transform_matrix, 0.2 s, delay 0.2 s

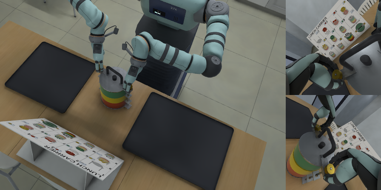R 548 -151 188, 0 0 -100, 92 39 0, 27, tips 13 20 104, 21 60 106, 6 59 105. L 586 8 187, 0 0 -100, -100 -7 0, 28, tips 13 -19 105, 20 -59 105, 6 -60 106. Base. Camera 1118 222 1125, -48 -13 -87, -40 91 8
right matrix: -0.387 0.922 0.000 0.548 0.922 0.387 -0.005 -0.151 -0.004 -0.002 -1.000 0.188; gripper: 0.027; thumb: 0.013 0.020 0.104; index: 0.021 0.060 0.106; middle: 0.006 0.059 0.105
left matrix: 0.069 -0.998 -0.003 0.586 -0.998 -0.069 0.001 0.008 -0.001 0.003 -1.000 0.187; gripper: 0.028; thumb: 0.013 -0.019 0.105; index: 0.020 -0.059 0.105; middle: 0.006 -0.060 0.106
base: 0.000 0.000 0.000

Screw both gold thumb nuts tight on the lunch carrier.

right matrix: -0.539 0.843 0.002 0.548 0.843 0.539 0.008 -0.151 0.006 0.006 -1.000 0.188; gripper: 0.020; thumb: 0.013 0.026 0.104; index: 0.020 0.057 0.106
left matrix: 0.437 -0.900 0.004 0.586 -0.900 -0.437 0.002 0.006 0.000 -0.005 -1.000 0.188; gripper: 0.008; thumb: 0.013 -0.022 0.105; index: 0.020 -0.056 0.105; middle: 0.006 -0.057 0.106
